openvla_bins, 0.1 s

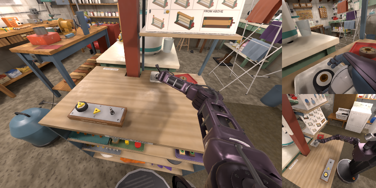R 155 -152 768, -37 -1 93, 88 -34 34, 71, tips 12 -2 104, 20 81 105, 5 82 105, -8 34 55, -18 33 50. Base. Head -15 44. Camera 1264, 0 -71 -70

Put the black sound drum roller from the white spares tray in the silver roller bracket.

127 129 130 128 128 128 224 128 128 128 128 128 128 128 128 128 128 128 128 128 128 128 128 128 128 128 128
